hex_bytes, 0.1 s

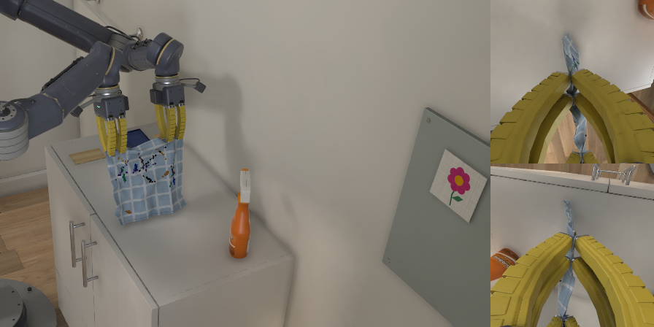R -257 904 1418, 14 97 -22, -52 26 82, 0. L -115 903 1509, 14 97 -22, 52 -26 -82, 0. Camera 1907, 5 54 84, 100 -9 0

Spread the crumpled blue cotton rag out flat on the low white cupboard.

8098F888980A80D800FED7FB71788A800800801FDC
